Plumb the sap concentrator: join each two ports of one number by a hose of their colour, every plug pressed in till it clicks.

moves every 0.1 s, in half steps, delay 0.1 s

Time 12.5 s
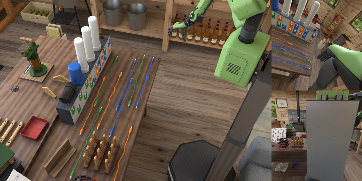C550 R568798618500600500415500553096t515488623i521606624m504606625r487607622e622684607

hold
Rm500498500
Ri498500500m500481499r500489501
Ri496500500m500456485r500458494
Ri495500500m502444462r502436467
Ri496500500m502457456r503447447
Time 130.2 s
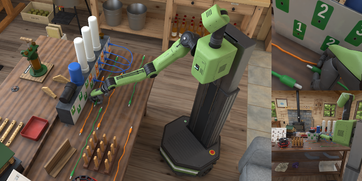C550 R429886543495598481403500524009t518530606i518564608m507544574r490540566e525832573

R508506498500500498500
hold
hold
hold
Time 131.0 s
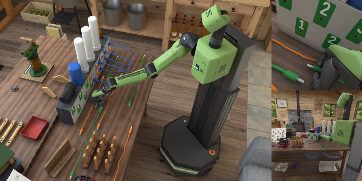C550 R431886543496598481403501524009t518530607i518564608m507544574r490540566e526833573

R501506520502502500500t501512495i502489495m500500497r500500497
R503510510t500501500i500499500m499500500r500501500
R502510504500500498500t501504499i501495499m500500499r500500499
Rt501510496i502490496m500500497r500501497
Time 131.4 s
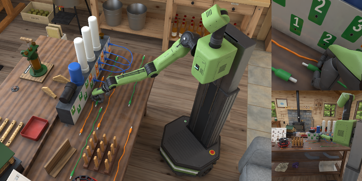C550 R431887546496599483403500525003t518534605i518560606m507544572r490540564e526833575

R502508500t501511495m500500497r500500497
R502508500500500498500t500509496i501491496m500500497r500500497
Rt500506498i501493498m500500497r500500497
Rt500504499i500495499m500500497
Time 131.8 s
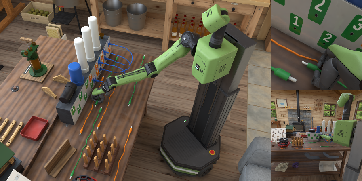C550 R431887547496599483403501525001t518536605i518559607m506544569r490541561e526832575

Rt500502499i500496499m500500497r500501497
Rt500503499m500500497
Rt501508496i502491496m500501498r500501499
Rt502514493i503487493
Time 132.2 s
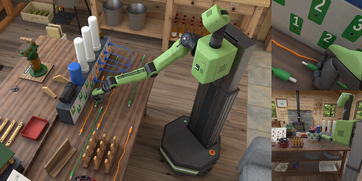C550 R431887547496599483403501525001t518535606i518559607m507544565r490542558e526832575

Rt502514492i503486492m500501499r500501499
R506504494t501515492m500500498
R516490473498496498500m500500498r500501498
R533472452498494498500t502514492
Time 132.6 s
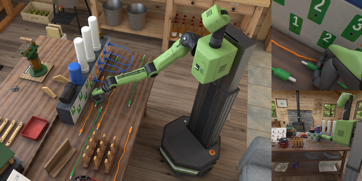C550 R431887547496599483403501525000t518536606i518558607m506545564r490543557e526833575

R546446433494490498500i503486492
R552428427494490502500t502510494i502490495
R553414423490488505500t501512493i502489494
R552408429488488509500t502513492i503488493
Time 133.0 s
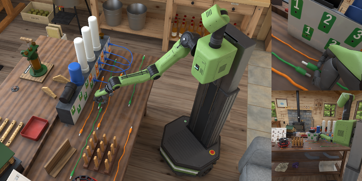C550 R439877535497598480402501520000t517536606i518558607m507545563r490543556e531837573

R548400433485492511500t502513493i503488494
R545396441481496513500
R541390445475502514500
R539390452471508512500t504514492
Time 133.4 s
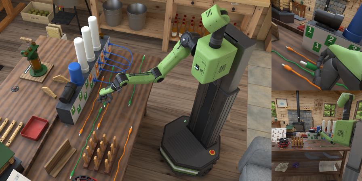C550 R450854520490594468401494514000t516538605i519555607m507545563r490543556e537841569

R536388458466512508500i503487492
R532386464462516504500
R528384468460520500500
R526382470460520498500t503513493i502488493
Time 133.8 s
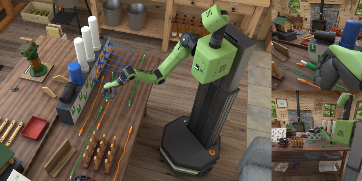C550 R456834513482585450403493524000t516538605i519555607m507545563r490543556e537840566

R525380474458520497500t503508496i502492496m500501499
R523380479457522493500t502506497i501494497
R521382483455522491500
R521380483455522491500
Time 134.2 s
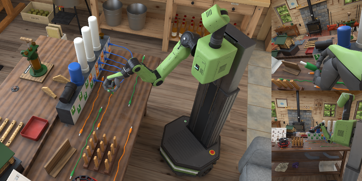C550 R460809507475567430408505538000t517538606i520555607m506545562r490543556e532835558

R519380485455520491500m500500501
R517378487457518491500
R517380489459516492500
R515384489462512496500
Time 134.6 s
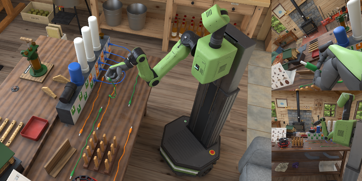C550 R464783504467545417415525547000t516538606i519555607m506546563r490543556e524825549

R513402491472506504500
R510432495484502507500
R496498508498504500500
R479566521505508488500
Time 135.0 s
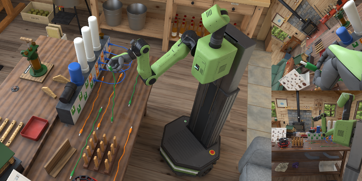C550 R466763502462527411418534546000t516538606i519555607m506546563r490543556e519814542

R470608532511512479500
R466612540513514479500
R453598555519518481500
R440582568523520483500
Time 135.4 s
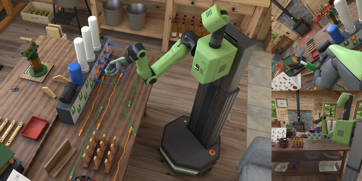C550 R461780508459537416425539554000t516538606i519555607m506546563r490543556e521822550

R430576574523522483500t502507497i501493497
R430580572517522483500i501494497
R436586568513524481500i501493496
R444592565509524481500t503509495i502492495
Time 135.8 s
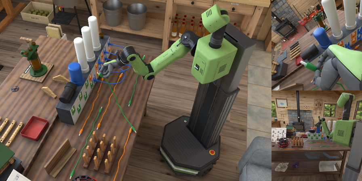C550 R448798522454553429439539569000t516538606i519555607m506546563r490543556e519824563

R452598563505526482500t503511494i502490494
R462606562503528482500t503512493i502489493
R476610560501528480500t503514492i500488492
R487614559499530478500t503515491i500486491
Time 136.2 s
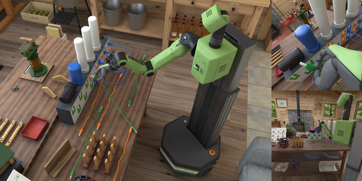C550 R438818535450563440458543580000t517538606i522555607m506546563r490543556e520827572

R501614556499532478500t503511494i502490494
R511612555501532476500t502506497i501494497m500500499
R519612557502534474500
R523610557502536472500t503507497
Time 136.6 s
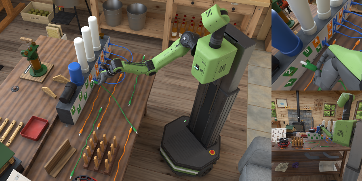C550 R437842547448571451484548586000t516538606i519555607m506546563r490543556e524831578

R524612559504536472500
R517608557504534474500t503508496i502493496m500500501
R501600554505530480500t502507497i501494497
R485586549501524488500t503509496i502492496
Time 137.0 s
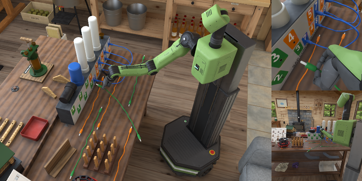C550 R441865559453581466515546588000t516538606i519555608m507546562r490543556e526833581

R472566538500512500500t503510495i501491495
R468548528498504508500t503512494i502489494
R467528518497500512500t503513492i501488492
R471518514497498510500t504515491i503486491
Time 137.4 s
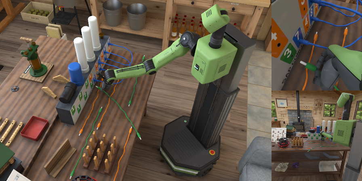C550 R435881568451582471525546585000t516538606i519555608m506546563r490543556e523830580

R482508507498498506500t504514492i503487492
Rt503509495i502491495m500500499
R500498500t502507497i501493497
Rt503507497
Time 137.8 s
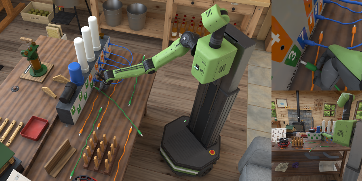C550 R432883569448580469523548585000t516538606i520555608m507546562r490543556e523830580

hold
Rt503508496
hold
R498500504
R494500508
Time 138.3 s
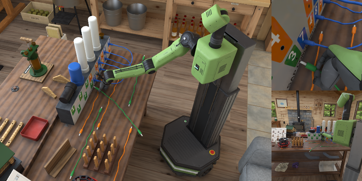C550 R432883569448580469523548585000t516538606i519555608m507546562r490543556e523830580

R489500511500500500500
R485500509
R484498507
R484498505
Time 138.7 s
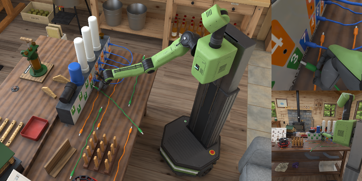C550 R430883571448580470523547585000t516538606i519555608m507546562r490543556e521828580

R488496505
R496490504
R500482504502500500500t503509495i502492495m500500501
R500480506t503511494i502490494
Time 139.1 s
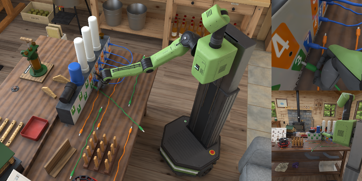C550 R429882571448580470523547585000t515538606i519555608m507546562r490543556e520826580

R498478506502500500500t504513493i503489493
R494478506t504514492i503487492
R490480509t504515491i503486491
R487484511500500502500t504516490i503485490
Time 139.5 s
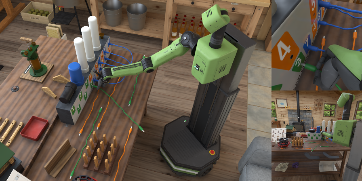C550 R429879572449581471524546586000t515539606i519555608m507545563r490543556e519826581

R488488509
hold
R490492505
hold
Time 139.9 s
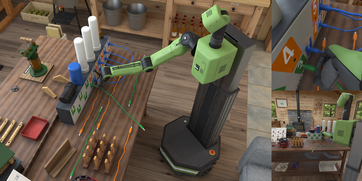C550 R429878573449581471524545586000t515539606i519555608m507546563r490543556e519825581

hold
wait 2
R486488507
R482486505
R478488503
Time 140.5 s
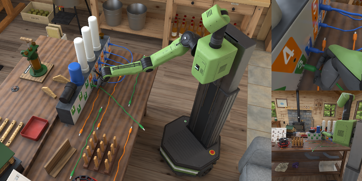C550 R428878573449581471524545586000t515539606i519555608m507546563r490543556e518825581

R476490503498500504500
R476492507
R479494509
R481490509
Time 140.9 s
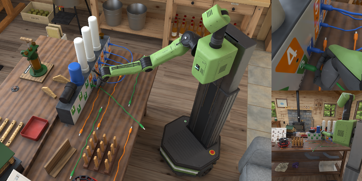C550 R427878573449581471524546585000t515539606i519555609m507546563r490543556e517824580

R482488507
hold
hold
R492492504t505514491i503486490m500499501r500500501
R500494502t503505496i501495495m500499505r500498504
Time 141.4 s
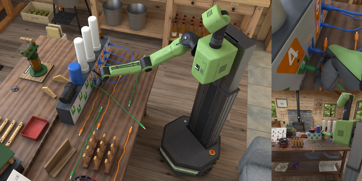C550 R427878573449581471524546585000t515539606i519555609m507546563r490543556e517823580

R504496502500498502500t503494499i500505498m500498509r500498508
R508498500t503490501i499509499m500499509r500499507
R510496499502500500500t502490502i499509500r500499506
R512494501t500494501i498509501
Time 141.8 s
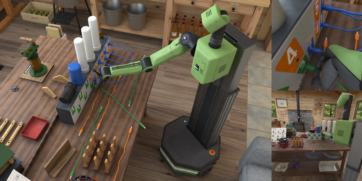C550 R427877572448580470522546586006t518531607i519560607m507543573r490541564e519825581

R512486507504502498500t500498500i499508501m500500502r500499502
R517474511506500498500i499507500
R526460502508492496500t500501499i499506500
R535452486508482494500
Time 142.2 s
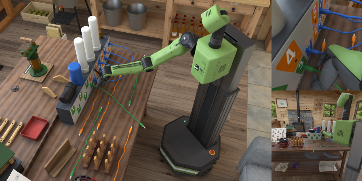C550 R430874573449582472522544587011t518529607i518567607m507543574r490540566e520826582

R530460468510466497500i500498501
R522474461510454501500i501496500
R518486459510446505500
R518488459512446505500i500497500
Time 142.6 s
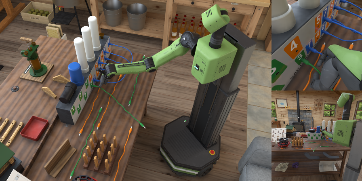C550 R436867567458584466500537593010t518530606i518566608m507543574r490540566e524830585

R520492461512446505500
R522494459514446505500
R524498459514446505500
R526498458516448505500
